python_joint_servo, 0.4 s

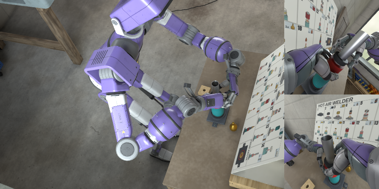R joints 51 52 -40 127 56 -50 55, 432 -55 185, -13 62 -77, 97 23 1, 40, tips 15 9 124, 15 84 126, 6 44 73, -9 40 65. L joints 48 16 -27 83 95 -70 0, 436 -49 137, -59 -73 -34, -78 63 -1, 54, tips 15 -13 124, 24 -82 125, 6 -82 126, -10 -43 55. Torso joints 432. Base. Camera 709 -817 1527, -38 42 -82, 91 35 -23
right.servo_j([0.889, 0.907, -0.707, 2.209, 0.970, -0.878, 0.955])
right.gripper.move(0.040)
right.move_thumb(0.015, 0.009, 0.124)
right.move_index(0.015, 0.084, 0.126)
right.move_middle(0.006, 0.044, 0.073)
right.move_ring(-0.009, 0.040, 0.065)
left.servo_j([0.837, 0.284, -0.469, 1.447, 1.651, -1.214, 0.004])
left.gripper.move(0.054)
left.move_thumb(0.015, -0.013, 0.124)
left.move_index(0.024, -0.082, 0.125)
left.move_middle(0.006, -0.082, 0.126)
left.move_ring(-0.010, -0.043, 0.055)
torso.move(0.432)
base.move(0.000, 0.000, 0.000)

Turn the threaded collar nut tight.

right.servo_j([1.191, 0.731, -0.811, 1.704, 1.763, -1.210, -0.083])
right.gripper.move(0.039)
right.move_thumb(0.015, 0.010, 0.124)
right.move_middle(0.006, 0.043, 0.074)
right.move_ring(-0.009, 0.040, 0.066)
left.servo_j([0.836, 0.284, -0.468, 1.446, 1.652, -1.213, 0.004])
left.gripper.move(0.039)
left.move_thumb(0.018, -0.037, 0.120)
left.move_index(0.023, -0.070, 0.124)
left.move_middle(0.006, -0.071, 0.124)
